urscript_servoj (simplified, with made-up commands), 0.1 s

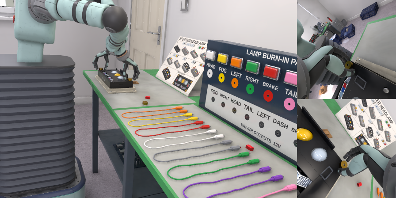R joints 71 66 -88 126 49 -72 107, 443 -176 68, 0 0 -100, 99 17 0, 34, tips 12 16 104, 18 62 105, 3 62 105. L joints 114 19 -130 91 -55 79 4, 350 77 67, -4 -1 -100, 90 -44 -3, 33, tips 13 -17 104, 18 -62 105, 4 -62 105. Torso joints 246. Base. Camera 15 -1381 381, 39 87 -31, 92 -39 7
right: servoj([1.2315, 1.1559, -1.5395, 2.2042, 0.8472, -1.2575, 1.8707])
right: rq_move(149)
right: set_thumb([0.012, 0.016, 0.104])
right: set_index([0.018, 0.062, 0.105])
right: set_middle([0.003, 0.062, 0.105])
left: servoj([1.9828, 0.3333, -2.2620, 1.5895, -0.9536, 1.3806, 0.0748])
left: rq_move(152)
left: set_thumb([0.013, -0.017, 0.104])
left: set_index([0.018, -0.062, 0.105])
left: set_middle([0.004, -0.062, 0.105])
set_torso([0.246])
set_base([0.000, 0.000, 0.0000])

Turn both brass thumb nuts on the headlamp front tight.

right: set_thumb([0.013, 0.016, 0.104])
right: set_middle([0.003, 0.063, 0.105])
left: servoj([1.9863, 0.3255, -2.2582, 1.5938, -0.9524, 1.3702, 0.0926])
left: rq_move(151)
left: set_thumb([0.012, -0.016, 0.105])
left: set_index([0.018, -0.062, 0.106])
set_base([0.000, 0.000, -0.0007])
